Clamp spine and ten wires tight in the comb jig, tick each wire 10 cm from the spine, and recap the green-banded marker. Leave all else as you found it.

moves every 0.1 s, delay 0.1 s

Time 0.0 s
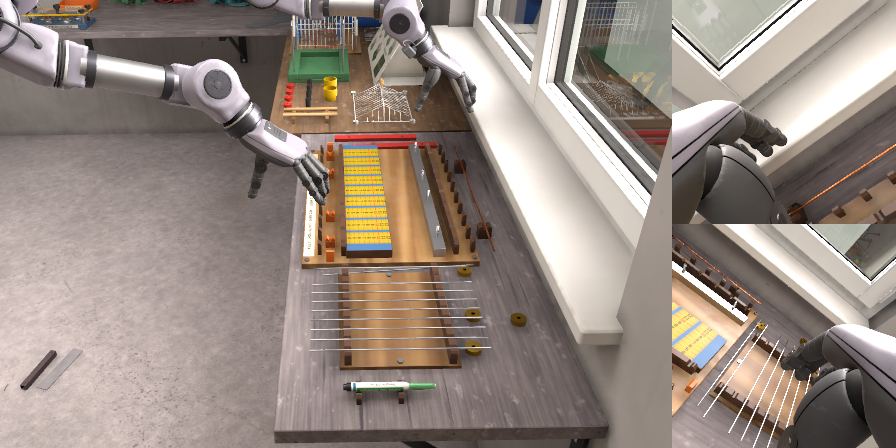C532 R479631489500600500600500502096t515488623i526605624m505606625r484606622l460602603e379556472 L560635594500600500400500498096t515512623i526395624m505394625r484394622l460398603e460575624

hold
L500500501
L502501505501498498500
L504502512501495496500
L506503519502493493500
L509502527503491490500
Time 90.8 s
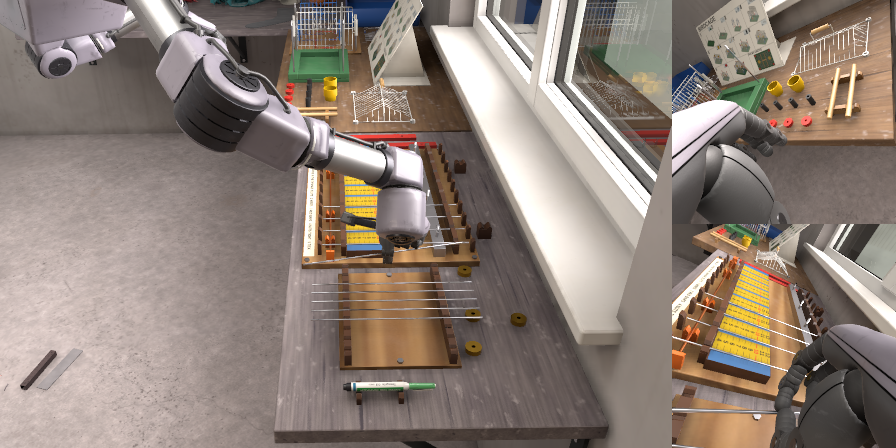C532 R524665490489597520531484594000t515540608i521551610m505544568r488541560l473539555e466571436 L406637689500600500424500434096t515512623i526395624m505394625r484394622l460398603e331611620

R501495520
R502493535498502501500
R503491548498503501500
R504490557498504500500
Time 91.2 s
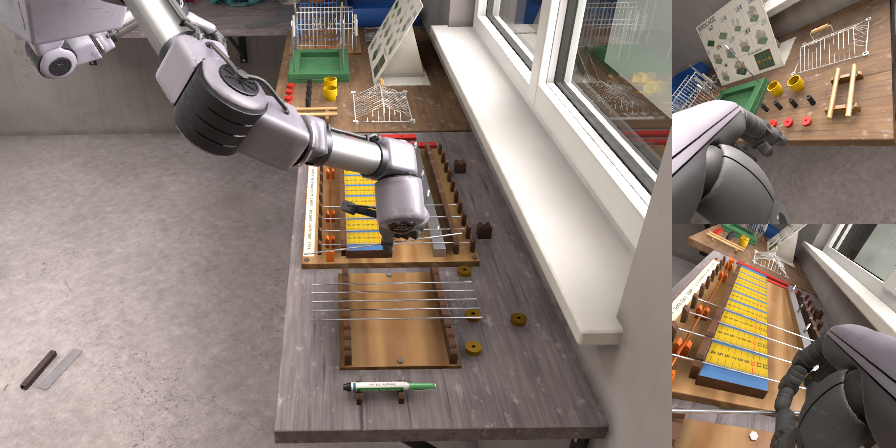C532 R524664499488597519532485593000t515540608i521551610m505544568r488541560l473539555e466573437 L406637689500600500424500434096t515512623i526395624m505394625r484394622l460398603e331611620

R505492558497504499500
R506495559496504499500
R506498558496504499500
R506500559495504499500
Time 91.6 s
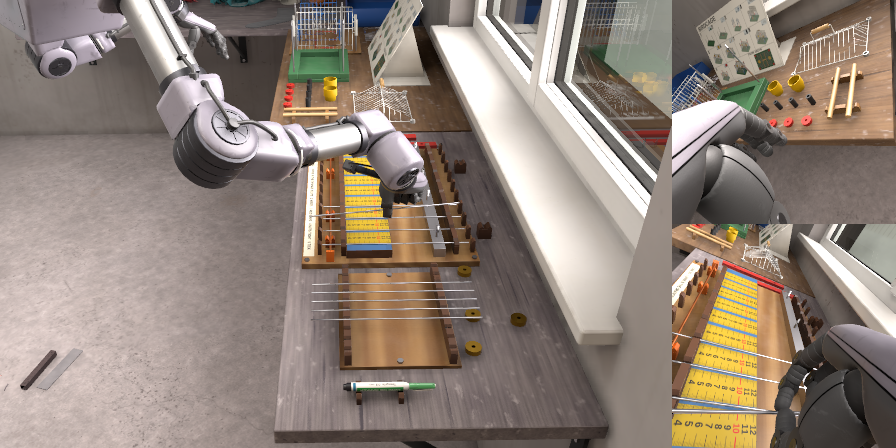C532 R526660524489598516537489592000t515540608i521551610m505544568r488541560l473539555e460592449 L406637689500600500425500434096t515512623i526395624m505394625r484394622l460398603e331611620

R507503558495504499500
R507506557494504499500
R507508557494504498500
R507511555494504498500
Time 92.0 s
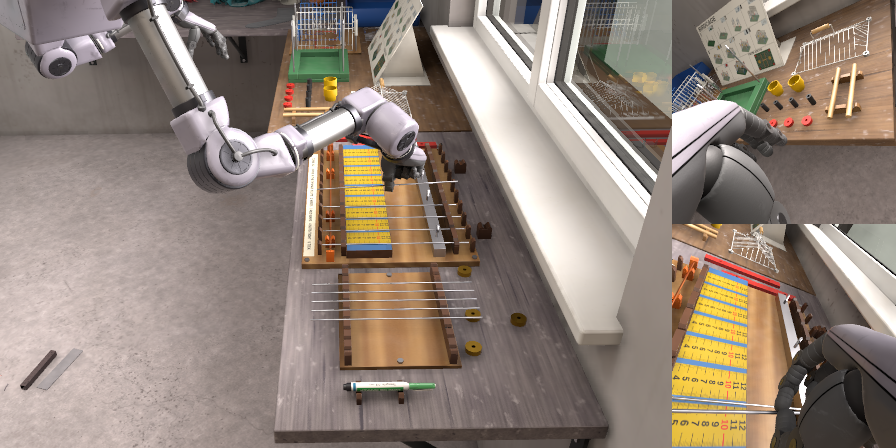C532 R529661549490599510543495590000t515540608i521551610m505544568r488541560l473539555e456611479 L406637689500600500425500434096t515512623i526395624m505394625r484394622l460398603e331611620

R506514548494503498500
R504517531495501498500
R501518513
R500512501
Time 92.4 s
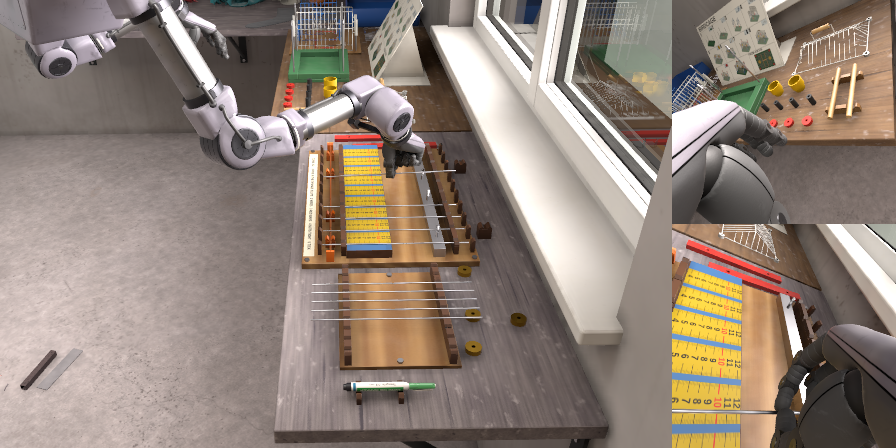C532 R531667570492600502546502589000t515540608i521551610m505544568r488541560l473539555e455614506 L406636689500600500425500434096t515512623i526395624m505394625r484394622l460398603e331611620

R500505498
hold
hold
hold
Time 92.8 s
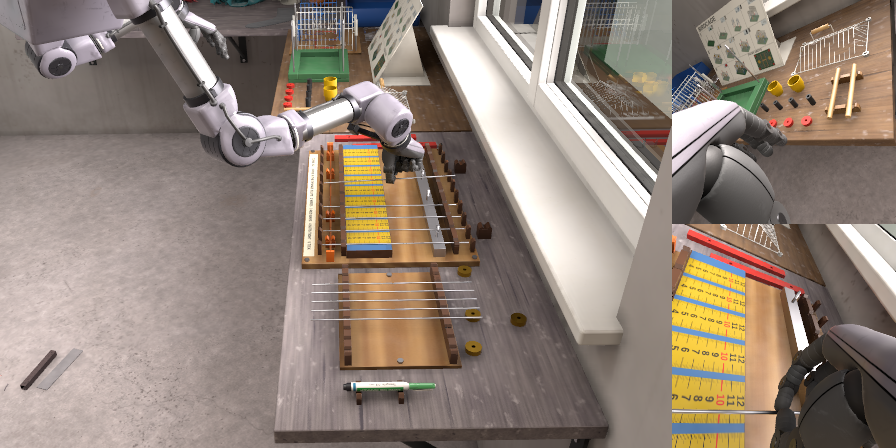C532 R531670570493600502546502589000t515540608i521551610m505544568r488541560l473539555e455614508 L406636689500600500424500434096t515512623i526395624m505394625r484394622l460398603e331611620

hold
R500500499
R501500499
R501500499
hold
